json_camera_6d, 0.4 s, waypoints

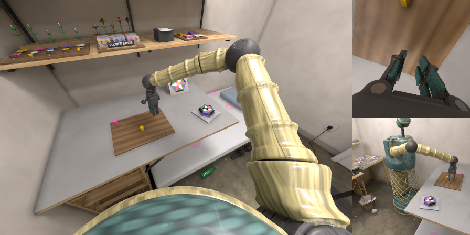R -160 -45 862, 0 72 70, -55 -58 60, 32. Base. Head -10 44. Camera 652, 0 -72 -70
{"arm": {"position": [-0.160, -0.045, 0.862], "rotation": [-0.833, 0.383, -0.399, -0.553, -0.583, 0.596], "gripper": 0.032}, "base": [0.000, 0.000, 0.000], "head": [-0.180, 0.771]}

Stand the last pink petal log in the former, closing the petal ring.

{"arm": {"position": [-0.304, -0.025, 0.840], "rotation": [-0.850, 0.365, -0.379, -0.526, -0.594, 0.608], "gripper": 0.032}, "base": [0.000, 0.000, 0.000], "head": [-0.180, 0.770]}
